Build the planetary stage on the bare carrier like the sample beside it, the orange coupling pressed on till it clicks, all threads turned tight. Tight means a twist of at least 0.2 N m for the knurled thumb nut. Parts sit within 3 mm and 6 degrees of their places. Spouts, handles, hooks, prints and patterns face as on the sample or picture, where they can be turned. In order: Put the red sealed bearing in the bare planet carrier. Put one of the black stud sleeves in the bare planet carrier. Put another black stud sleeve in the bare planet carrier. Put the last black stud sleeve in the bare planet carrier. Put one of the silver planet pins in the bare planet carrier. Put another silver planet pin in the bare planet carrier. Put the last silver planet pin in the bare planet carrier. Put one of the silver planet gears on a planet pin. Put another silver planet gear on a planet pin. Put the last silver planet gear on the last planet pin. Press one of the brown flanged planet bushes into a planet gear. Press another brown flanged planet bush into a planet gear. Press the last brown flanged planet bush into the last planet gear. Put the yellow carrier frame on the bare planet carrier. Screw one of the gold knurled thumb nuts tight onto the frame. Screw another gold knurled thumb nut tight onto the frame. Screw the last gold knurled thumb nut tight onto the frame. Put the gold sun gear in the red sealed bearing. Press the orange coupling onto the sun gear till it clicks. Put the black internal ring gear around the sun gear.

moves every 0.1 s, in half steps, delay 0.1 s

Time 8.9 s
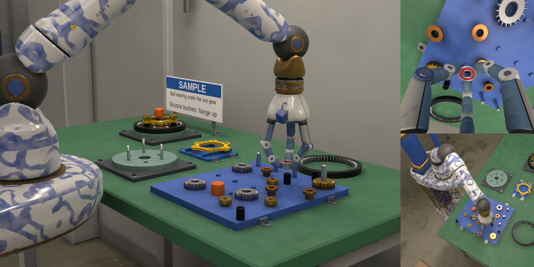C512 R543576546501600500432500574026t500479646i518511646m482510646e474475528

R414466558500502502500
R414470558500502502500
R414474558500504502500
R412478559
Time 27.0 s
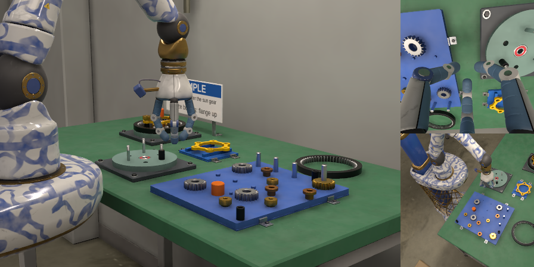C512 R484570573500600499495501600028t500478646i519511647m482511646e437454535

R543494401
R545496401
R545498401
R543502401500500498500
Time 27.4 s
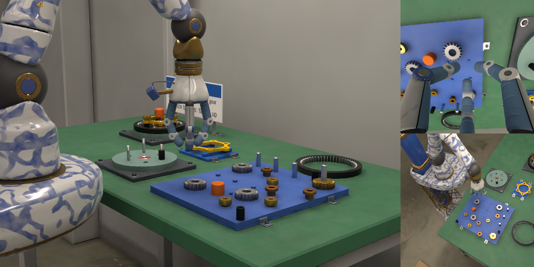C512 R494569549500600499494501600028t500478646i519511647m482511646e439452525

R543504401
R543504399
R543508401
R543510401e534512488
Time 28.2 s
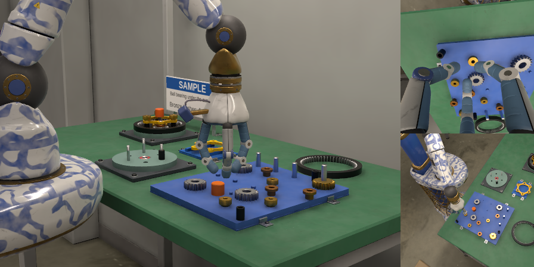C512 R512573508500600500494500600028t500478646i519511647m482511646e454457516

R520536452
R509524477
R503510492
hold
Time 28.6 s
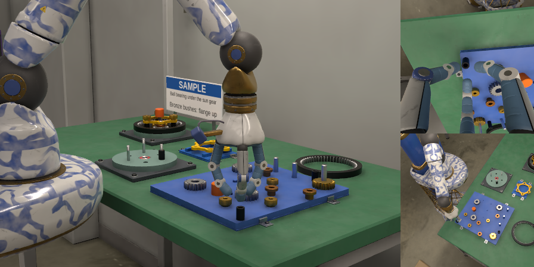C512 R516579499500600500494500600028t500478646i519511647m482511646e459460514

hold
R502518500
R504534499
R506538499
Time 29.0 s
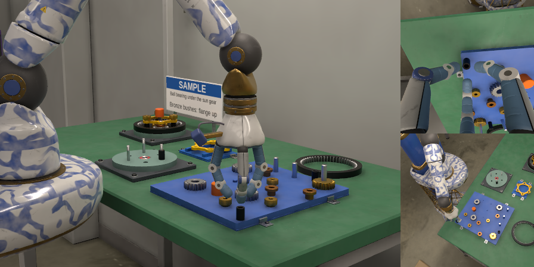C512 R516582499501600500494500600028t500478646i519511647m482511646e461461514

R502530500
R498518500
hold
hold
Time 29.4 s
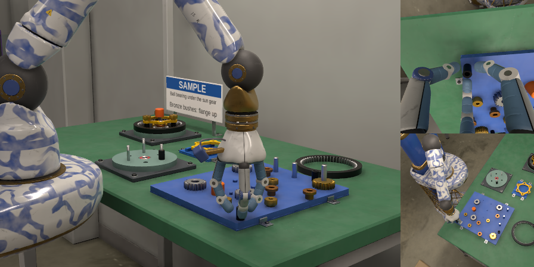C512 R516587499500600500494500600028t500478646i519511647m482511646e464463514

hold
Rt500504500i495498500m504498500
hold
Rt500504500i495497500
Rt500504500i495497500m504498500
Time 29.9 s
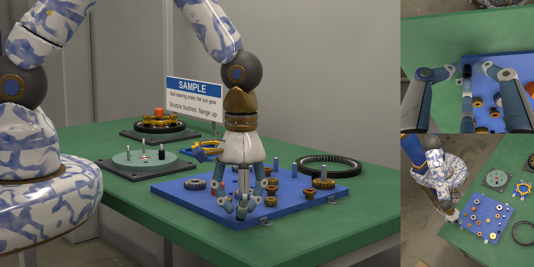C512 R516587499501600500494500600022t500481646i516510647m484509646e464463514

Rt500504500i495497499m504498500
Rt500504500i495497499m504498500
Rt500504500i499500500m499500500
Rt500502499i496498498m504498498
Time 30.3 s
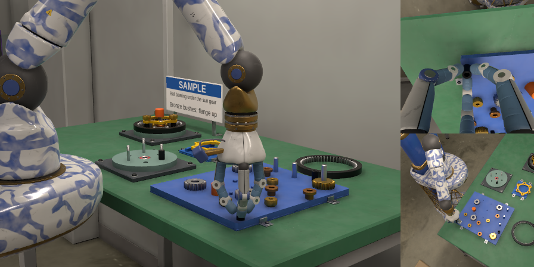C512 R516587499501600500494500600014t500485647i512507647m487508647e464463514

Rt500506497i490494495m509494495
Rt500509495i486491492m515491492
R500488500i486492492m514492492
R500468500t500509495i487493492
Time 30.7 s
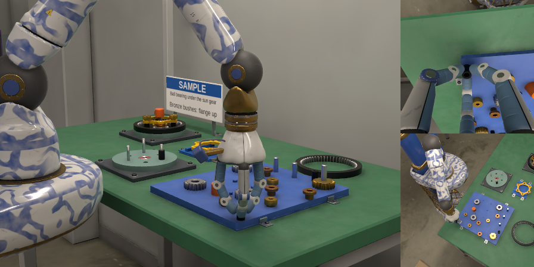C512 R516587499501600500494500600011t500486646i511506646m488507646e464463514

R494454517
R478454546
R464460574500500500500
R456468591
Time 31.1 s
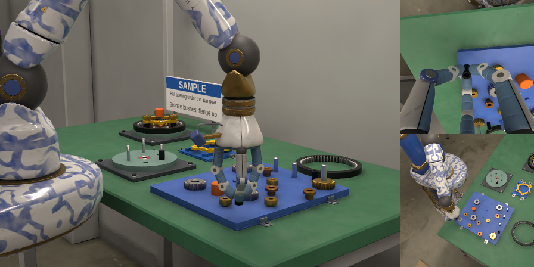C512 R515579503501600499494501600011t500486646i511506646m488507646e458459515

R451476599
R451480603
R451484603
R451486603
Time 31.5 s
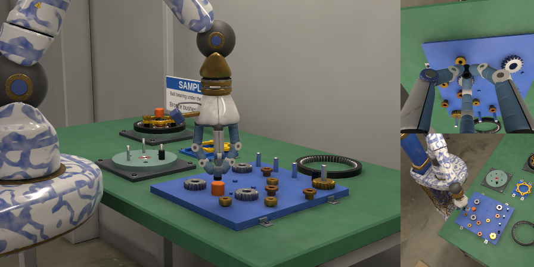C512 R505574523502600499495501600011t500486646i511506646m488507646e446454521

R449488602
R449488604
R451490605
R451492603
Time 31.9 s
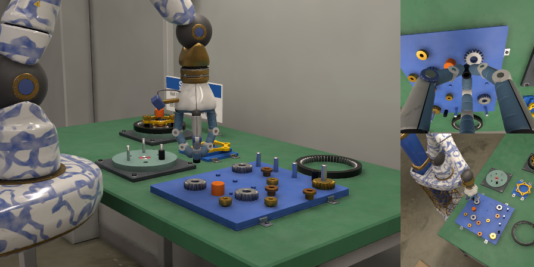C512 R494571544502600499495501600011t500486646i511506646m488507646e438452526

R451494603i487495493
R449494604
R451494605
R451496603e487510543
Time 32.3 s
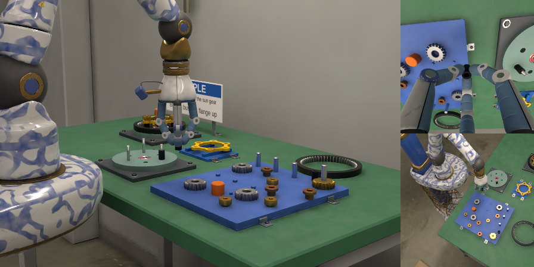C512 R483570569502600499495501600011t500486646i510506646m488507646e434452533

R451498603
R451498605
R451500605
R451504603
